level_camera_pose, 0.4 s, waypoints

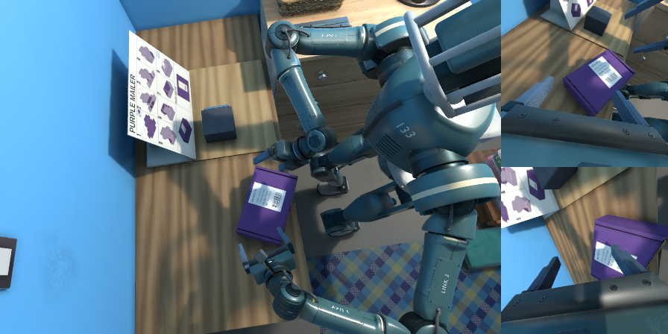R 18 851 328, -65 76 -2, 76 65 1, 95. L -13 847 93, -30 64 71, 92 0 39, 110. Base. Camera 1822, -5 94 35, 100 5 0
R504713332435576498576565501095 L497712273470564571592500539110 B500500500

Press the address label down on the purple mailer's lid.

R503719325458591501590542490037
